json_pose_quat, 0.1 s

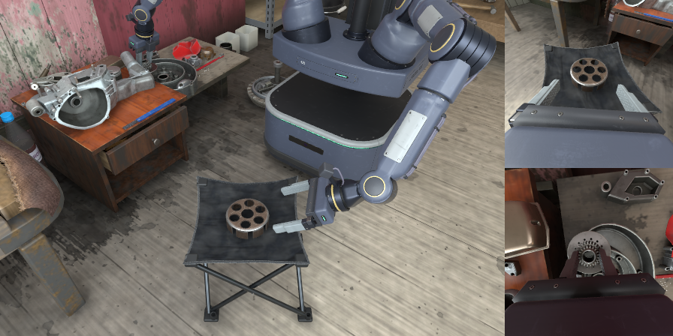R 320 -712 88, 0 -27 -96, -100 0 0, 38. L 643 168 110, 37 -78 -50, -90 -43 0, 110. Camera 1150 461 773, -59 -45 -68, -61 79 0
{"right": {"position": [0.320, -0.712, 0.088], "rotation": [0.098, 0.699, -0.701, 0.097], "gripper": 0.038}, "left": {"position": [0.643, 0.168, 0.110], "rotation": [0.265, 0.732, -0.465, 0.423], "gripper": 0.110}}

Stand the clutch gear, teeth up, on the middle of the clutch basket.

{"right": {"rotation": [0.099, 0.699, -0.702, 0.098], "gripper": 0.029}, "left": {"position": [0.626, 0.203, 0.135], "rotation": [0.267, 0.731, -0.466, 0.422]}}
